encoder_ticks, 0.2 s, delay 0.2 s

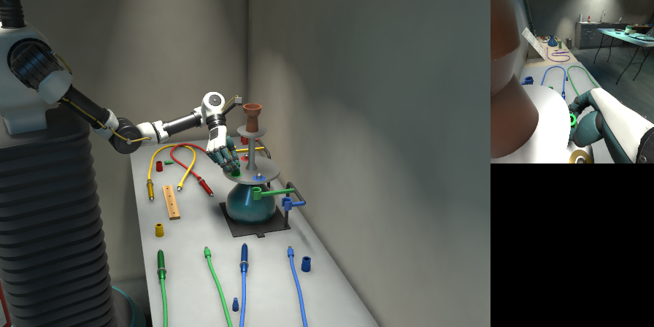R joints 36 -1 63 -50 -106 140, 525 -378 222, 35 -42 -84, -77 -64 0, 17, tips 14 29 124, 24 59 125, 6 62 126, -10 43 56, -22 42 51. Torso joints 432. Base. Camera -152 -1603 922, 45 77 -44, 87 -50 1
2462,2039,2760,1482,836,3646,17,14,29,124,24,59,125,6,62,126,-10,43,56,-22,42,51,432,0,0,2048

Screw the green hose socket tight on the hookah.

2402,2040,2860,1481,899,3533,21,14,26,124,25,63,125,5,65,125,-10,42,56,-21,42,51,432,0,0,2048
